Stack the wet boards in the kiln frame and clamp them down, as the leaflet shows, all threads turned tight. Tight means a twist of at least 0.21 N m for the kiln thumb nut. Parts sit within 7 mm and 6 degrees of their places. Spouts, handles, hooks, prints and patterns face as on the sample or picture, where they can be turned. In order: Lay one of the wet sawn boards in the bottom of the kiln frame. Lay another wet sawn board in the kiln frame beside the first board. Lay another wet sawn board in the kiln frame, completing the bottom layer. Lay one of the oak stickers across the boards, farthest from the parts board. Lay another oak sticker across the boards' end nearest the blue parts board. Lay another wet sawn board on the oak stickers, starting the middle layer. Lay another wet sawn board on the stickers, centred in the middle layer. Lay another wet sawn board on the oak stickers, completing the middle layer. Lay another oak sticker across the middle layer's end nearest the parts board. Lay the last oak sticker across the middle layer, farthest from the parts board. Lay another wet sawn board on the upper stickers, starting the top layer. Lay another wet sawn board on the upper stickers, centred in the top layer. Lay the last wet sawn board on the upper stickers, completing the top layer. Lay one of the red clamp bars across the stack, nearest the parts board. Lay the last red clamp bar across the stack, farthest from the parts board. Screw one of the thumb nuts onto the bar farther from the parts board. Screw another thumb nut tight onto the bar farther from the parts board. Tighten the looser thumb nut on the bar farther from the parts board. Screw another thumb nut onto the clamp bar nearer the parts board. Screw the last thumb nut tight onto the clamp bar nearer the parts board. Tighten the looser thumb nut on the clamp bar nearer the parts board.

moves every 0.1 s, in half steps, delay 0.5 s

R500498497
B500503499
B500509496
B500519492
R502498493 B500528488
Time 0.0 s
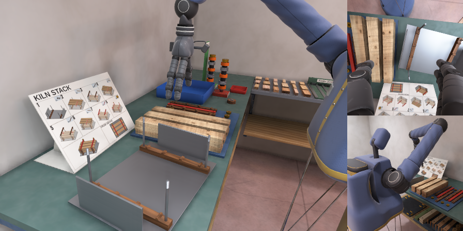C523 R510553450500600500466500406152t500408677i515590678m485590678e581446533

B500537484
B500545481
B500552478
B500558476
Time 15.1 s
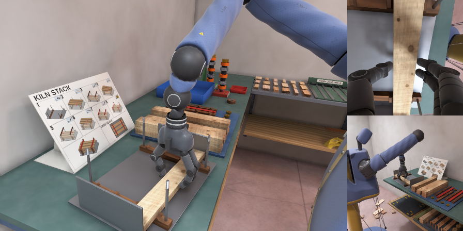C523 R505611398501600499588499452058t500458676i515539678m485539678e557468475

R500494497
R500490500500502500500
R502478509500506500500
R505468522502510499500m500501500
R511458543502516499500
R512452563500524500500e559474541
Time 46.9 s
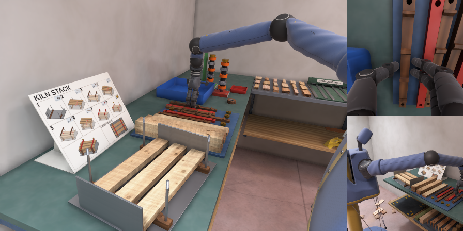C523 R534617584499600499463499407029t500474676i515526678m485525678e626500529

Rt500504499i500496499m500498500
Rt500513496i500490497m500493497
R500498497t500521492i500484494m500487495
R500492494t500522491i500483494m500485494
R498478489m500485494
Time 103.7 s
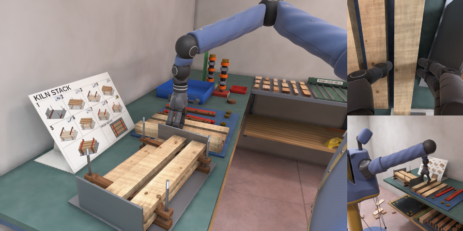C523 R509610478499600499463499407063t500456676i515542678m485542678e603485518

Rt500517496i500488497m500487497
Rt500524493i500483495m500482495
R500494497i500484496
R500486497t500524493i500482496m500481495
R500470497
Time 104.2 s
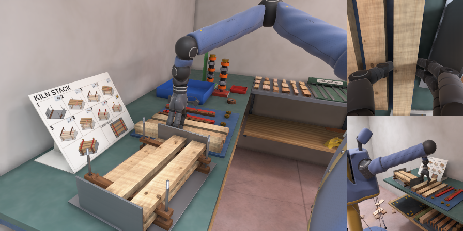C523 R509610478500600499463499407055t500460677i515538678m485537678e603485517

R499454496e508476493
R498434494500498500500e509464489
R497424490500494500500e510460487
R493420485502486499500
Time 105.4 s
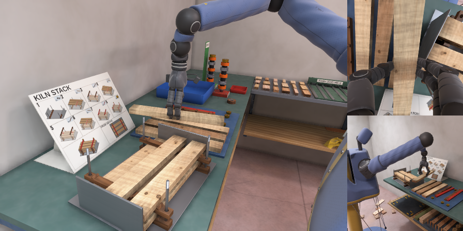C523 R506583471500600500485500401052t500462676i515536678m485536678e604467510

R455494417500464500500e437492457
R454496416501464502500e437494457
R455498414500464500500e437494454
R455498414498464501500e439496450
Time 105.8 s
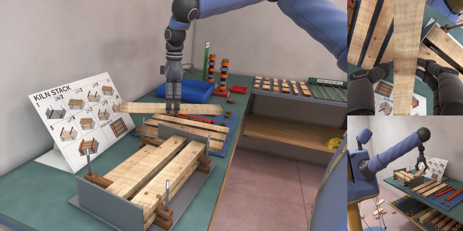C523 R499574459500600500513500401052t500462676i515536678m485536678e596460501

R455498417498462501500e440498449
R456498422498462501500e443498449
R457498432500464500500e449498449
R460498445500464500500e455498454
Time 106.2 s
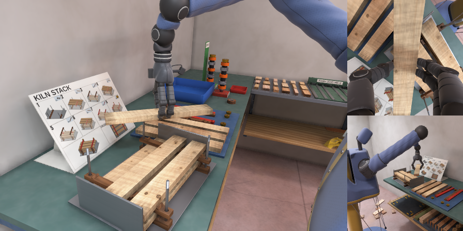C523 R489574441501600500539500408052t500462676i515536678m485536678e582458491

R463498458498464501500e463498460
R467496471498464501500e473496468
R472498482498466501500e477500473
R477498488498472501500e482500479
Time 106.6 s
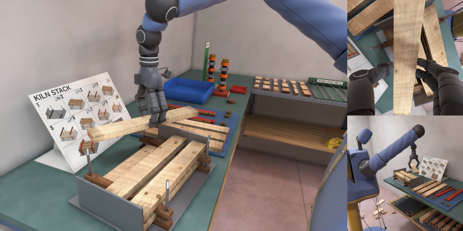C523 R480575425501600500563499422052t500462676i515536678m485536678e570456479

R481498490500478500500
R489496494501486502500
R496496495
R500494497
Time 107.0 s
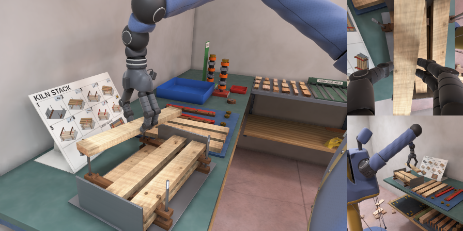C523 R473575418502600499581498442052t500462676i515536678m485536678e564455471

hold
hold
hold
hold
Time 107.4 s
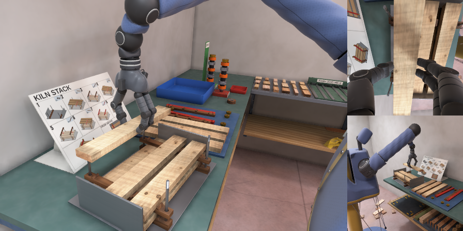C523 R470576417501600500587499452052t500462676i515536678m485536678e562454468

hold
R500496497
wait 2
R500500497
R500510497
R502528496
R502546496
R502562496
R502570496
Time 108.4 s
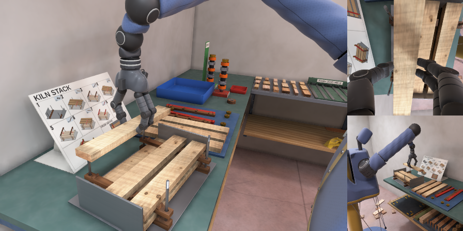C523 R470576417501600500587499451052t500462676i515536678m485536678e562454468

R502570496e475546508
R502564496e478540505
R502548496e483532504
R502530499500500500500t500518496i500487498m500485497e488524505
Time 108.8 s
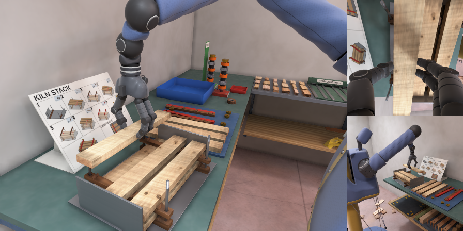C523 R470584417501600500587499451052t500462676i515536678m485536678e559460470

R500514497t500506499i500496499m500495499e493516504
R500506497t500499500i500501500m500501500e494510502
Rt500498500i500503500m500503500
R500504497t500498499i500504500m500504500
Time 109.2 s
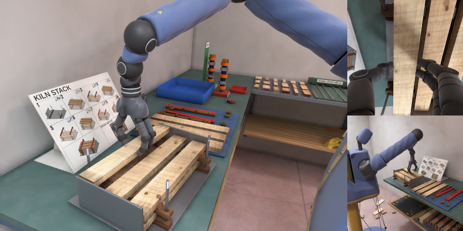C523 R470599417502600500587498451052t500462676i515536678m485536678e554468471

Ri500504500m500504500
Ri500504500m500504500
Rt500499500i500504500m500504500
Ri500504501m500504501
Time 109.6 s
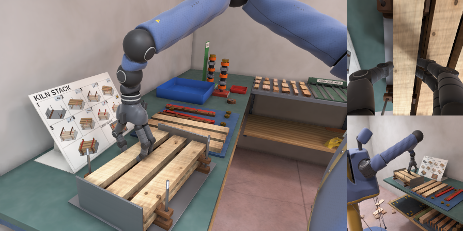C523 R470602417502600499587498451054t500459677i515536678m485536678e553470471

Ri500504501m500504501
Ri500504501m500504501
hold
R503498497i500504501m500504501
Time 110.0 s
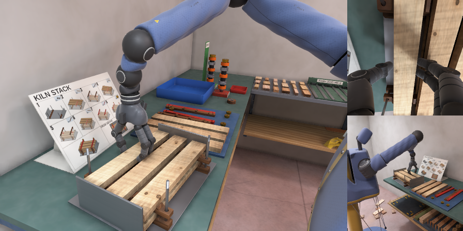C523 R469602417502600499587497451058t500458676i515539677m485539677e553470471

R504492499
R510480505501502502500
R516468513501506502500
R532458531501514502500i500500499m500500499
R546458547500520500500t500504501i500496500m500495500
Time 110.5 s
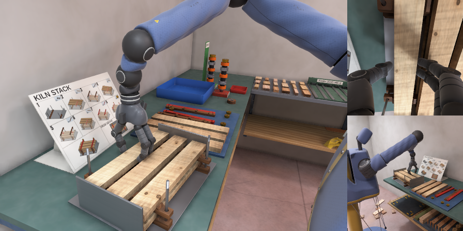C523 R469602418502600499587497451060t500457676i515540678m485540678e553470471

R560462564500524500500t500511501i500488500m500488500e568482558
R570466575500528500500t500512500i500488500m500488500e576482561
R575468578502532499500t500512500i500488500m500487500e582488564
R575470578500532497500t500506500i500494500m500494500e585490562
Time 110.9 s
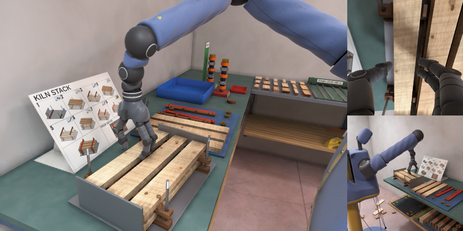C523 R472598420501600500586499449063t500457676i515543678m485543679e559466475

R573472579500532497500t500504500i500495500m500494500e588494559
R573472579502532499500t500503499m500497499e588496556
R572474581502532499500t500509497i500493498m500493498e590498552
R570478582502532499500t500501500i500498500m500499500e586502548
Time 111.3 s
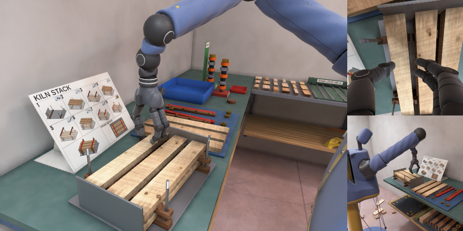C523 R485590435500600499574499433043t500467677i515533678m485533678e576462489

R564490587500532497500t500498501e582510546
R557500591500530497500e576516543
R552512595502530499500e571524542
R549518597502532499500e568528539
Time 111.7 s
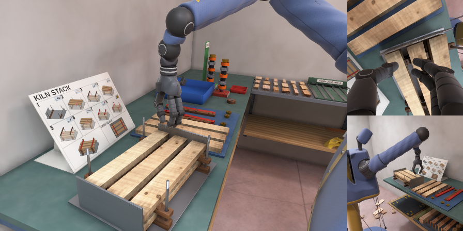C523 R501584453500600499556499417031t500473676i515527678m485526678e596460501

R548520599502532499500e565530536
R548520599502532499500e563532533
R547518597503532500500e561532532
R547520597503532500500e559532529
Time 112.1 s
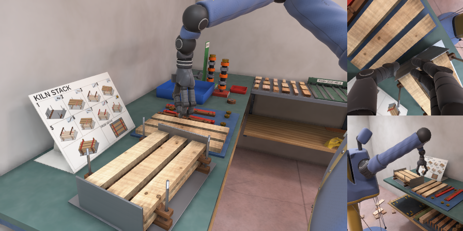C523 R514583473500600499535499406030t500473677i515526678m485525678e614463511

R547520597503532500500e556530526
R549520597502530499500e554530522
R549518597502528499500e551530519
R551520599503526500500e550532518
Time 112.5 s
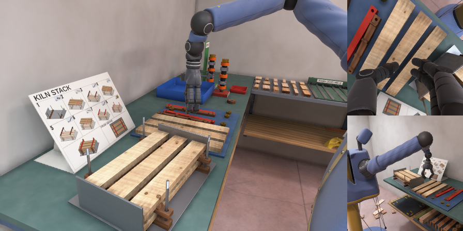C523 R524588495500600498512498401030t500473677i515526678m485525678e628470519

R549518597503522500500e548530516
R551516596503520500500e543528513
R551516593502516499500e539526511
R550516589502514499500e533526511
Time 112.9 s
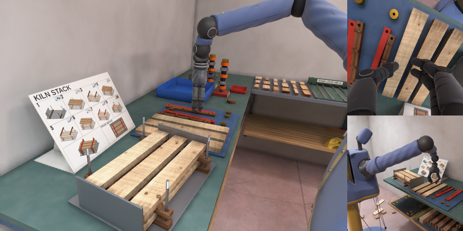C523 R534593517500600499489499401030t500473677i515526678m485525678e640476523

R541512573503512500500e525520508
R531508555503508500500
R519502531
R509498513502502499500
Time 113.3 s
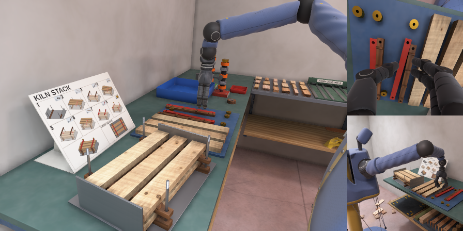C523 R545598539499600499472499404030t500473677i515526678m485525678e651481526

hold
R500498497
R500498497
hold
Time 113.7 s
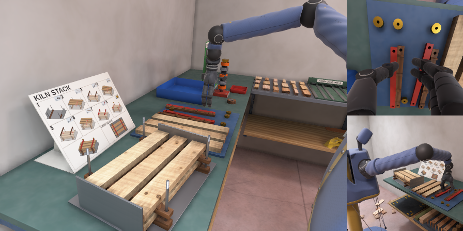C523 R553601554499600499465499406030t500473677i515526678m485525678e655484527

hold
hold
R499496496
R499494496
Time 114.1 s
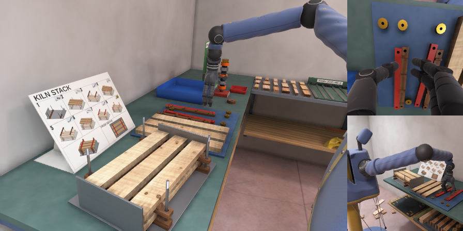C523 R554601555500600499465499406030t500473677i515526678m485525678e655484527

hold
hold
hold
hold
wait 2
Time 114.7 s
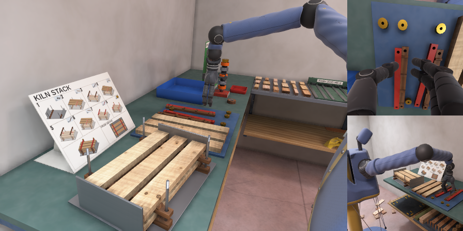C523 R553601555500600499465499406030t500473677i515526678m485525678e655484527

R502498496499500498500
R502502493495500497500
R505508488487500490500
R507514484480500486500
R509520479474500482500
R511520480472500482500
R511522480473500481500e414516498
R509522479474500482500
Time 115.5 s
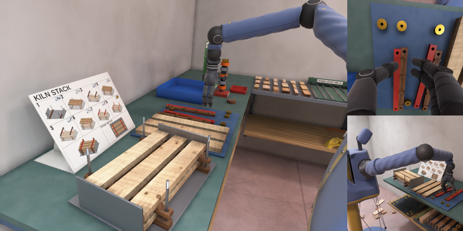C523 R554602554503600494465496406030t500473677i515526678m485525678e652484528

R506522482480500486500
R505522488487500490500
R505514493
R503506497
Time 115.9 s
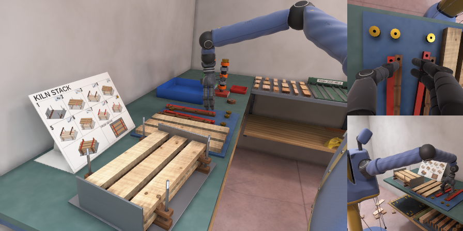C523 R556607550516596475463482409030t500473677i515526678m485525678e638487527

hold
R499498496
R497498490
R494498481
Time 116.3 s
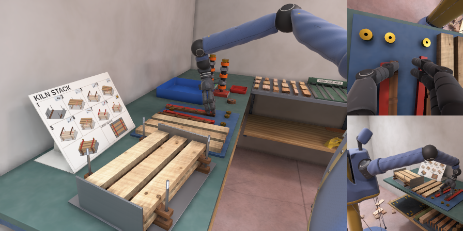C523 R557612547523591465462475411030t500473677i515526678m485525678e628491527

R495498478
R495498478
R493498480
R492498478
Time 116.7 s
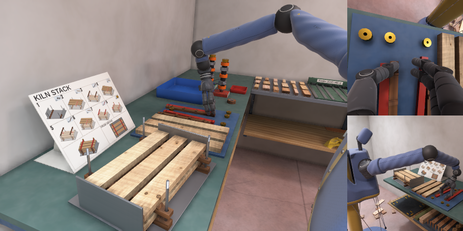C523 R557612547523591465462475411030t500473677i515526678m485525678e628491527

R492498478t500501500
R495496478
R495496478
R495496478
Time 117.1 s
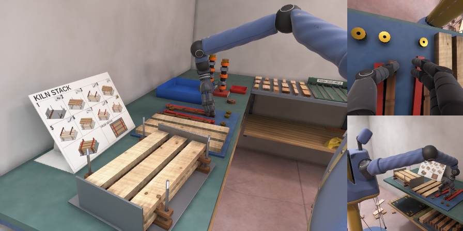C523 R556612543523591465462476411030t500472677i515526678m485525678e629491527

R493498480
R493498480
Re489502499
hold
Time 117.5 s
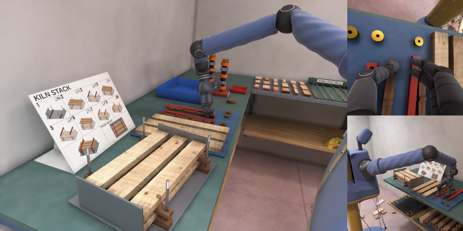C523 R554612539523591465462476411030t500473677i515526678m485525678e629491527

hold
hold
Rt500499500
R500496497
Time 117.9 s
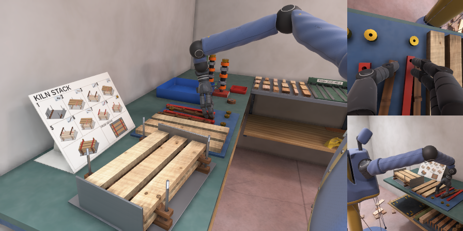C523 R553612536523591465462476411030t500473677i515526678m485525678e629491527

R499492496
R497488500503500500500
R487480509507502502500
R473472521512506505500
R455466536520508511500
R442466550529510515500t500501500i500499500m500499500e502486496
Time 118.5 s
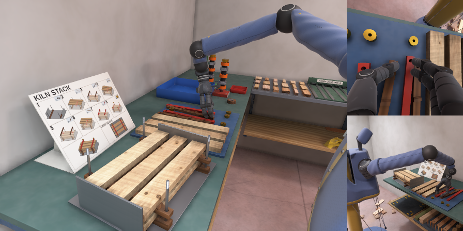C523 R553612536523591465462475411030t500473677i515526678m485525678e629490527

R433468557531512518500e499486496
R430472557531514518500e497492497
R439476552528512518500
R453480540523510515500
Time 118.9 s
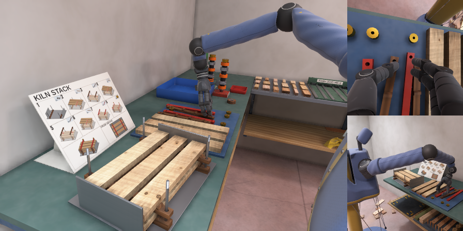C523 R549608539519594471460480411030t500473677i515526678m485525678e630488527

R471486525516506510500
R485492510
R494496502504502505500
R499496498
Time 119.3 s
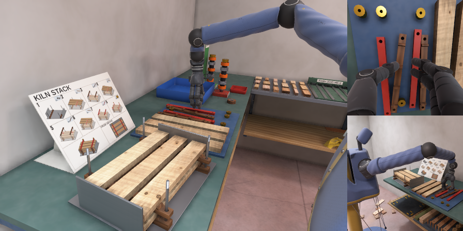C523 R534602552506599490453494412029t500474677i515525678m485525678e629485526

hold
hold
hold
hold
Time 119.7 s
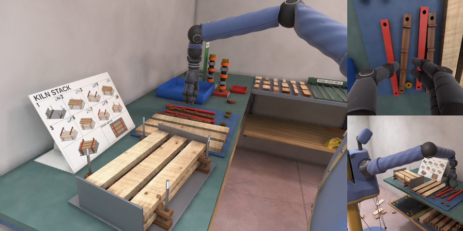C523 R528600557500600499451499413028t500474677i515525678m485525678e630485526

hold
hold
hold
hold
hold
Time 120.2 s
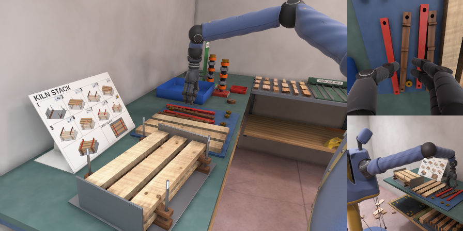C523 R528600557499600499450499413028t500474677i515525678m485525678e631485526

R503502497
R505512496
R505532496
R503548495500502500500
R503554495
R503552495
R502538496e494540511
R502524496e498538510
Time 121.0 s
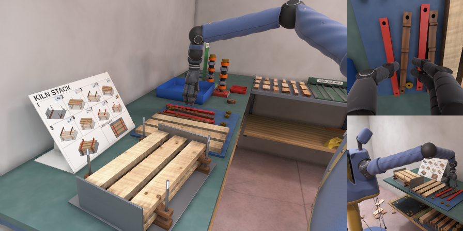C523 R529604557499600499450499413028t500474677i515525678m485525678e631487527

R502510496e495526507
R500502497t500504500i500496500m500496500
R500502497t500505500i500495500m500495500
Ri500495500m500495500
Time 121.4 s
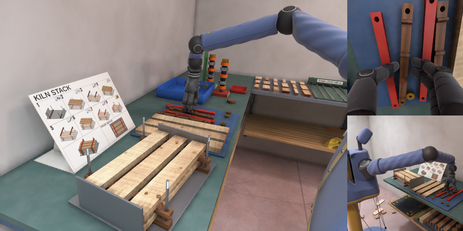C523 R529615557499600499449499414028t500474677i515525678m485525678e630494529

Rt500505500i500495500m500495500
R500504497t500501500i500499500m500499500
Rt500509497i500494498m500494498
Rt500517493i500488495m500488495
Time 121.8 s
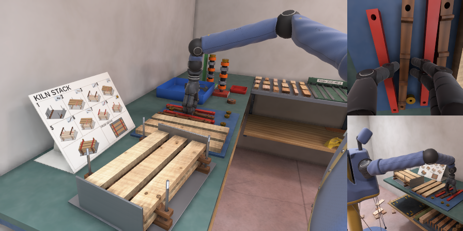C523 R530617557499600500449499414025t500475677i515522678m485522678e631496529

Rt500523490i500484493m500483493
R500498494
R500492494
R500474494
R499456490
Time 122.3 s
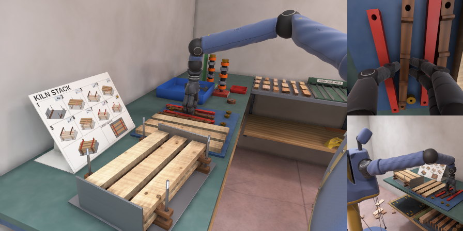C523 R530617557499600500449500414019t500477676i515519678m485519678e631496529

R496444474
R492442454
R487448432e495474491
R484458414
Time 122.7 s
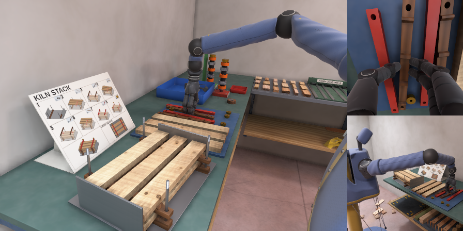C523 R529616557499600499449499414018t500478676i515519677m485519678e631496529

R482466399
R481470392
R481472389497498500500e481488493
R479472389e478482490
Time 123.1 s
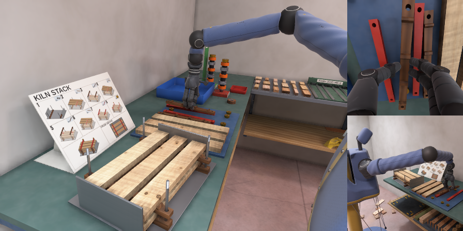C523 R528604548499600500449499414018t500478676i515519677m485519678e633490528

R480470391e474482488
R480470391e472486489
R480468391e467480486
R480468391e462456474
